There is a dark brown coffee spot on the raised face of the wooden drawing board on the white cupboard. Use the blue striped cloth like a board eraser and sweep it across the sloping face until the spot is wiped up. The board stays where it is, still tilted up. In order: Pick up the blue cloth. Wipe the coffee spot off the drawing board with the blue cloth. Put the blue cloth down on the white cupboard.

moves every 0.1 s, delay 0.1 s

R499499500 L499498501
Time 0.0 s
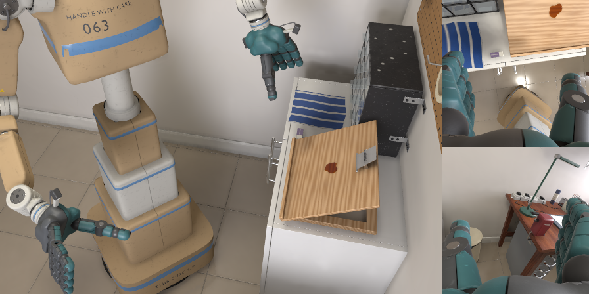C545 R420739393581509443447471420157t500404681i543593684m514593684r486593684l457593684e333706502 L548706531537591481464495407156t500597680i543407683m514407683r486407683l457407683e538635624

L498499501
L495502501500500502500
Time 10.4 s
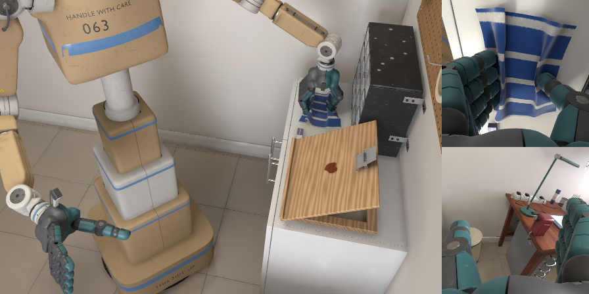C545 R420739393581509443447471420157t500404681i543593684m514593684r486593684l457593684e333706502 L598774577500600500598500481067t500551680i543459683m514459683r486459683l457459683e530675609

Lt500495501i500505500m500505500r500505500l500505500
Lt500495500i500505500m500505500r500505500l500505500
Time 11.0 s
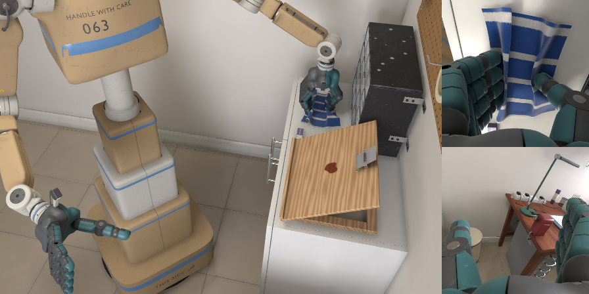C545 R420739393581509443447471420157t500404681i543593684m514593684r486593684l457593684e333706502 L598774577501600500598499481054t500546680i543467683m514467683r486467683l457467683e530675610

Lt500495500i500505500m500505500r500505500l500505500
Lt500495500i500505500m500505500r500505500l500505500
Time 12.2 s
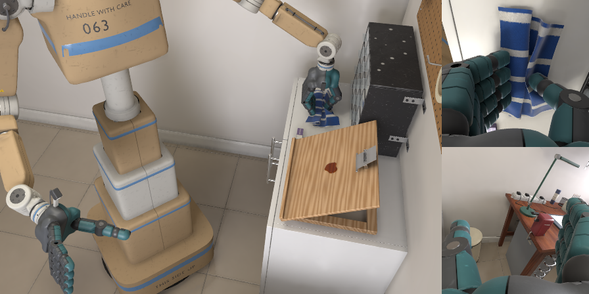C545 R420739393581509443447471420157t500404681i543593684m514593684r486593684l457593684e333706502 L599774577501600499598499481030t500537680i543482683m514482683r486482683l457482683e529675610

Lt500496500i500504500m500504500r500504500l500504500
Lt500495500i500505500m500505500r500505500l500505500
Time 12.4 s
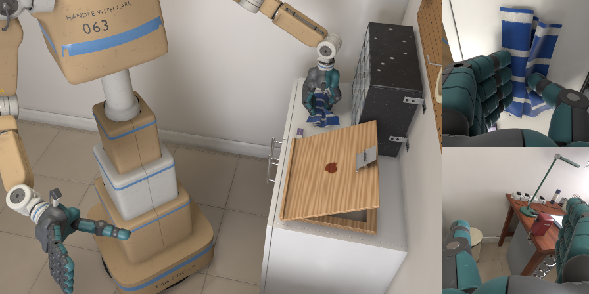C545 R420739393581509443447471420157t500404681i543593684m514593684r486593684l457593684e333706502 L599774577501600499598499481026t500535681i543483684m514483684r486483684l457483684e529674610

Lt500495500i500505500m500505500r500505500l500505500
Lt500495500i500504500m500504500r500504500l500504500
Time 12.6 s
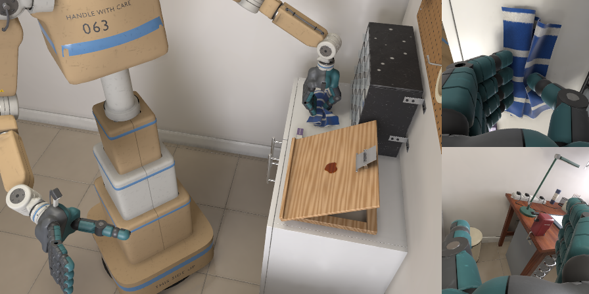C545 R420739393581509443447471420157t500404681i543593684m514593684r486593684l457593684e333706502 L599774577501600499598499481021t500534680i543486683m514486683r486486683l457486683e529674610

Lt500495500i500505500m500505500r500505500l500505500
Lt500495500i500505500m500505500r500505500l500505500
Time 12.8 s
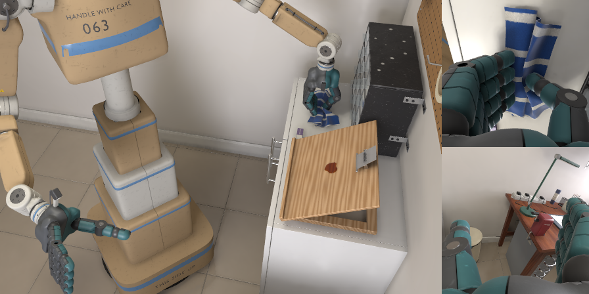C545 R420739393581509443447471420157t500404681i543593684m514593684r486593684l457593684e333706502 L599774577501600499598499481017t500531680i543489683m514489683r486489683l457489683e529674610

Lt500495500
Li500504500m500504500r500504500l500504500
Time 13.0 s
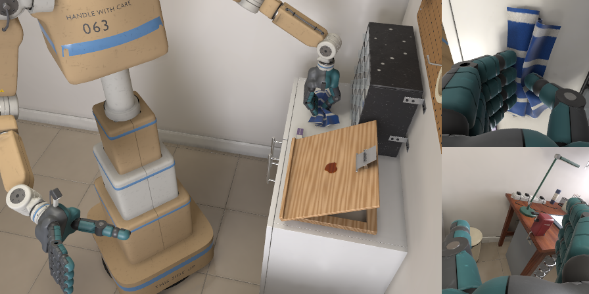C545 R420739393581509443447471420157t500404681i543593684m514593684r486593684l457593684e333706502 L599774577501600499598499481011t500529680i543492683m514492683r486492683l457492683e529674610

Lt500496500i500504500m500504500r500504500l500504500
Lt500496500
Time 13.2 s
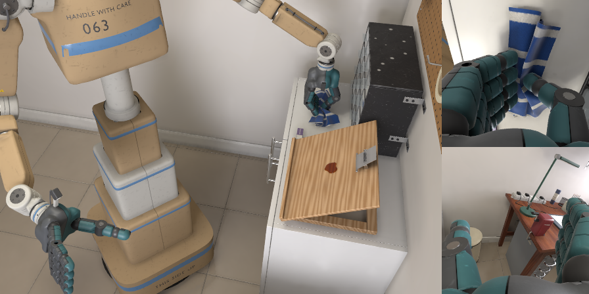C545 R420739393581509443447471420157t500404681i543593684m514593684r486593684l457593684e333706502 L599774577501600499598499481007t500527680i543494683m514494683r486494683l457494683e529674610

Lt500496500
Lt500496500
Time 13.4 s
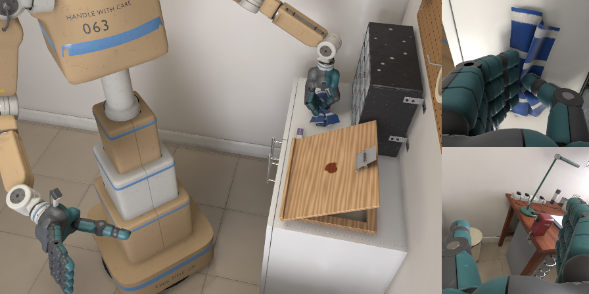C545 R420739393581509443447471420157t500404681i543593684m514593684r486593684l457593684e333706502 L599774577501600499598499481003t500525680i543496683m514496683r486496683l457496683e529674610

hold
Lt500496500
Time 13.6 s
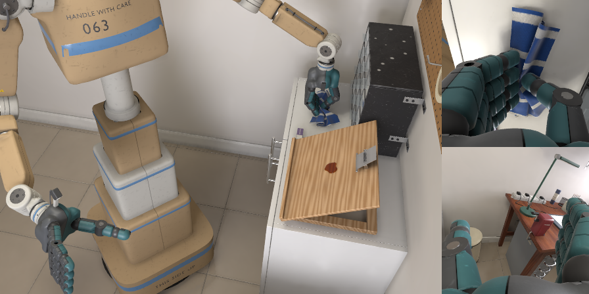C545 R420739393581509443447471420157t500404681i543593684m514593684r486593684l457593684e333706502 L599774577501600499598499481002t500524680i543496683m514496683r486496683l457496683e529674610

Lt500495498i500502499m500502499r500502499l500502499
Lt500485494i500506497m500506497r500506497l500506497
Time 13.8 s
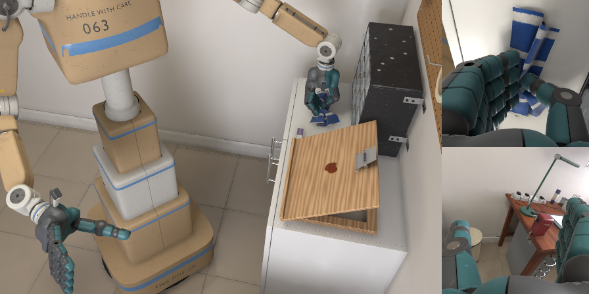C545 R420739393581509443447471420157t500404681i543593684m514593684r486593684l457593684e333706502 L599774577501600499598499481001t500523680i543496683m514496683r486496683l457496683e529674610

Lt500477489i500510495m500510495r500510495l500510495
Lt500476489i500510495m500510495r500510495l500510495
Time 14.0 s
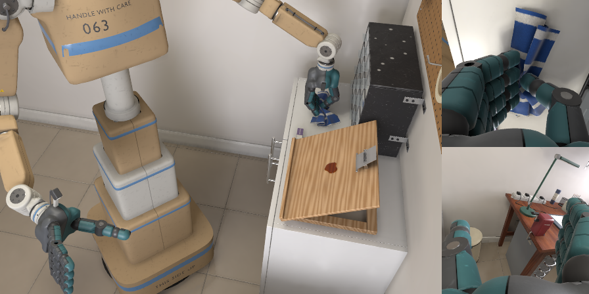C545 R420739393581509443447471420157t500404681i543593684m514593684r486593684l457593684e333706502 L598774577501600500598499481000t500522679i543497683m514497683r486497683l457497682e529675610

L497499501500500499500
L496483501501500495500i500510496m500510496r500510496
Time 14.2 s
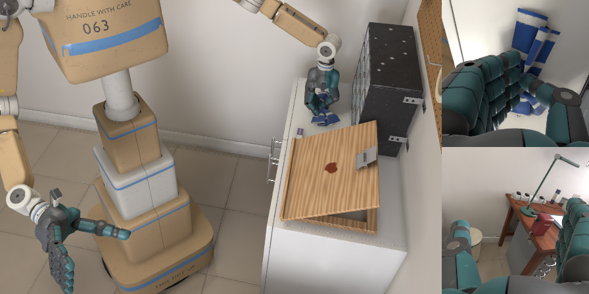C545 R420739393581509443447471420157t500404681i543593684m514593684r486593684l457593684e333706502 L598774577501600499598499481000t500521678i543498682m514498682r486498682l457498682e529675610

L495465502501499491500
L494455502500500488500
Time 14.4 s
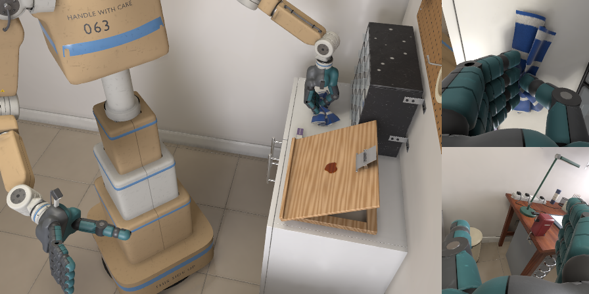C545 R421739393581509443447471420157t500404681i543593684m514593684r486593684l457593684e333706502 L598770577506600500598495482000t500521678i543498682m514498682r486498682l457498682e528673614

L492454502500500488500
L493454500500500489500
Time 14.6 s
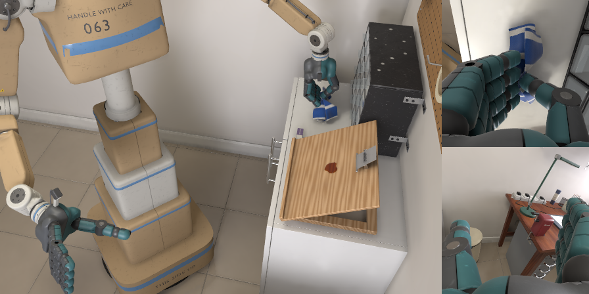C545 R420739393581509443447471420157t500404681i543593684m514593684r486593684l457593684e333706502 L597761578515599500597485482000t500521678i543498683m514498683r486498683l457498683e527665623

L494454500500500489500
L495455501500500488500
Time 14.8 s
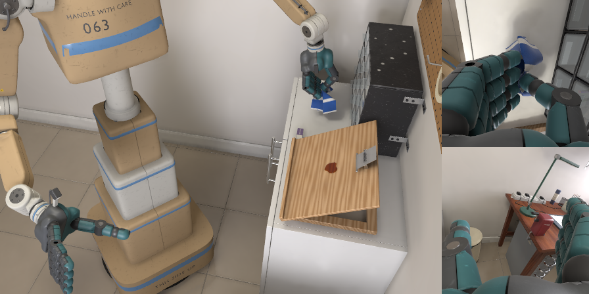C545 R420739393581509443447471420157t500404681i543593684m514593684r486593684l457593684e333706502 L595751578523597501596477482000t500520678i543498683m514498683r486498683l457498683e528655630

L494458500500501489500
L495473499
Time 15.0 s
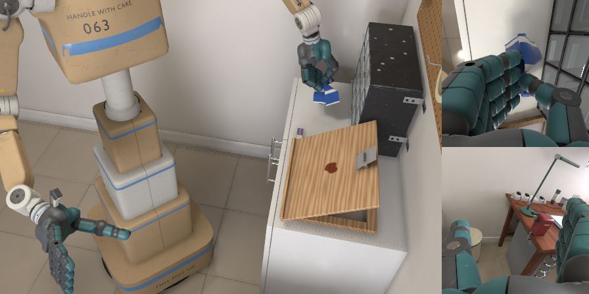C545 R420739393581509443447471420157t500404681i543593684m514593684r486593684l457593684e333706501 L595742578532595501593469482000t500520678i543498683m514498683r486498683l457498683e529641634

hold
L499498501499500500500
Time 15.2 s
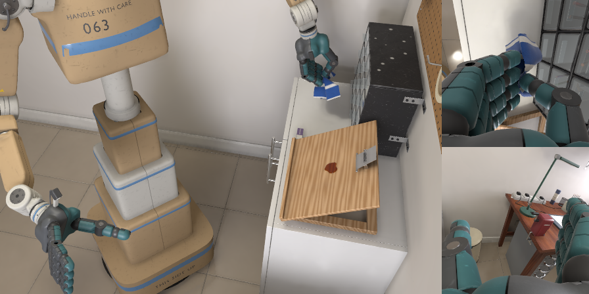C545 R420739393581509443447471420157t500404681i543593684m514593684r486593684l457593684e333706501 L594738578535594501592466481000t500520678i543498683m514498683r486498683l457498683e532630634

L499498501
L498497501500500500500
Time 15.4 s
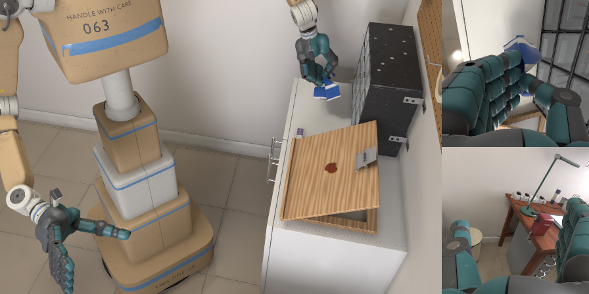C545 R420739393581509443447471420157t500404681i543593684m514593684r486593684l457593684e333706501 L594738578535594500592466482000t500520678i543498683m514498683r486498683l457498683e532629634

hold
hold
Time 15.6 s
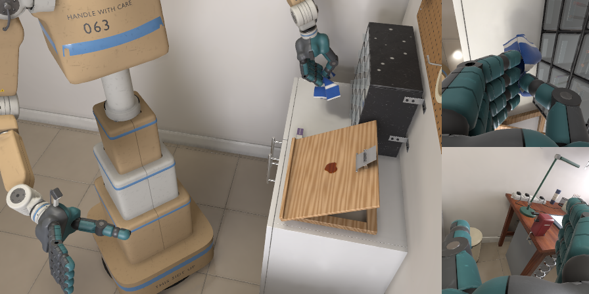C545 R420739393581509442447471420157t500404681i543593684m514593684r486593684l457593684e333706502 L594738578534594500592466482000t500520678i543498683m514498683r486498683l457498683e532629634

hold
hold
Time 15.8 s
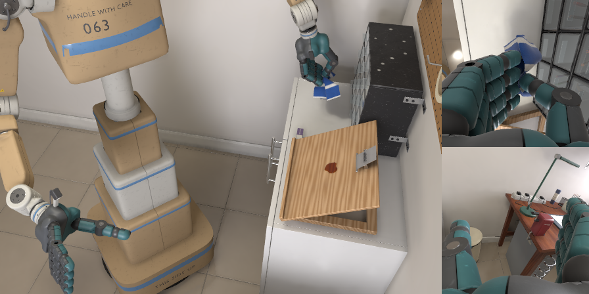C545 R420739393581509443447471420157t500404681i543593684m514593684r486593684l457593684e333706502 L594738578534594500592466481000t500520678i543498683m514498683r486498683l457498683e532629634

hold
hold
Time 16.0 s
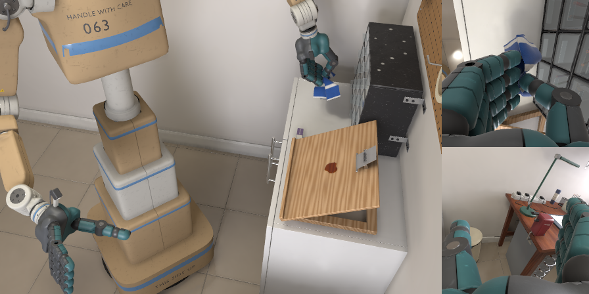C545 R420739393581509443447471420157t500404681i543593684m514593684r486593684l457593684e333706502 L594738578534594500592466481000t500520678i543498683m514498683r486498683l457498683e532629634

L488497481500500499500
L478496460499501498500
